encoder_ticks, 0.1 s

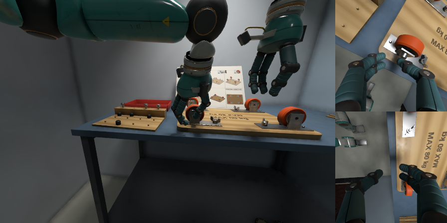R joints 105 68 -61 101 98 -99 60, 510 -200 146, 0 1 -100, 100 -2 0, 36, tips 0 -27 146, 12 26 147, -12 26 147. L joints 111 37 -79 105 -118 88 32, 530 -14 56, 47 3 -88, 42 -89 20, 24, tips 0 21 145, 12 -20 146, -12 -20 146. Torso joints 403. Base. Camera 191 12 160, 96 12 -25, 13 -99 0
3246,2819,1352,3197,3165,916,2728,36,0,-27,146,12,26,147,-12,26,147,3306,2464,1150,3239,702,3047,2410,24,0,21,145,12,-20,146,-12,-20,146,403,0,0,2048

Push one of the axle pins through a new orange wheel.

3246,2817,1351,3196,3164,916,2728,36,0,-27,146,12,26,147,-12,26,147,3306,2463,1150,3230,704,3044,2402,24,0,22,145,12,-21,147,-12,-20,146,403,0,0,2048
